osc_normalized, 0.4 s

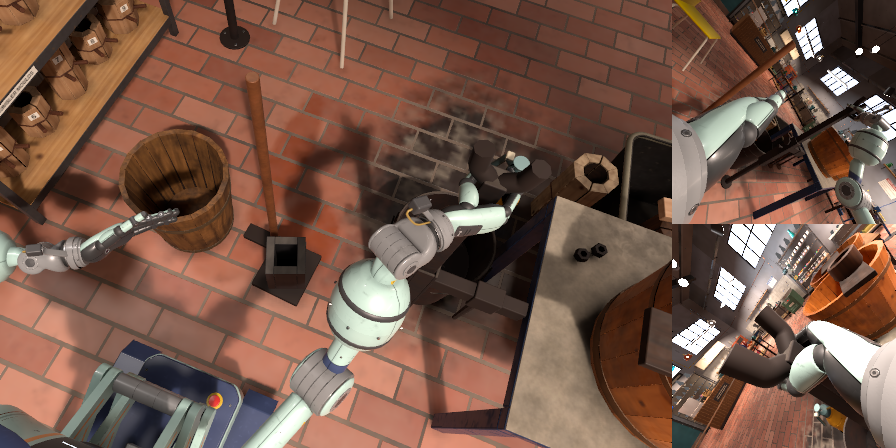R 747 -495 1076, 100 0 -9, 0 -100 -3, 17, tips 12 33 122, 18 69 123, 4 60 123, -12 69 121. L 469 46 799, -10 -100 0, -99 10 3, 28, tips 55 -104 75, 26 -140 101, 5 -154 102, -18 -145 97. Camera 291 -354 1719, 39 8 -92, 36 -93 7

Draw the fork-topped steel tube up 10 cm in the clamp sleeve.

[0.000, 0.002, -0.014, 0.000, 0.000, 0.000, 0.96, -0.011, -0.006, 0.008, 0.000, 0.000, 0.000, 0.000, 0.000, 0.000, 0.000, -0.011, -0.001, 0.000, 0.000, 0.000, 0.000, 0.000, 0.000, 0.40, 0.000, 0.000, 0.000, 0.000, 0.000, 0.000, 0.000, 0.000, 0.000, 0.000, 0.000, 0.000]
